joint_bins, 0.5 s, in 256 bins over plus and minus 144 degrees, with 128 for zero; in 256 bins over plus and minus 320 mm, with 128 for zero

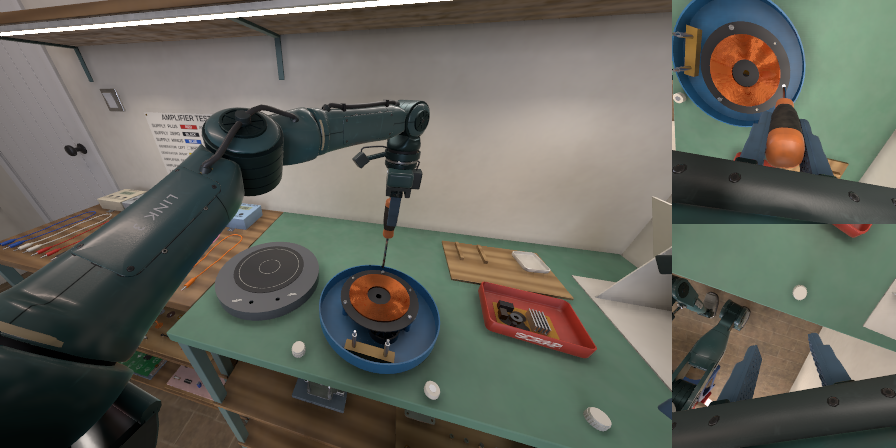R joints 95 72 -79 120 -81 103 10, 367 -310 175, -1 -1 -100, 64 -77 0, 54. L joints 112 5 -111 45 118 -93 136, 589 71 226, 0 1 -100, 99 16 0, 29. Torso joints 328. Base. Camera 114 32 480, 80 30 -51, 35 -94 0

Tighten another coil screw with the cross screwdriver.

128 128 128 128 128 128 128 125 126 129 130 131 125 129 108 0 128 128 128 128
